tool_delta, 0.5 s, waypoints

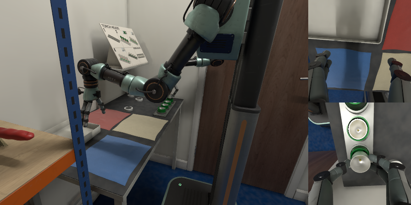R 141 387 1267, 0 100 -1, -94 0 35, 38, tips 0 -28 146, 12 27 147, -12 28 147. L -273 341 716, 0 100 0, 32 0 95, 126, tips 0 75 145, 12 -74 147, -12 -74 147. Base. Camera 1216, 1 34 94, 100 -3 0

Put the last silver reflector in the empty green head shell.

R500500511500499500485t500507498i500495499m500495499 L500500500500500500500
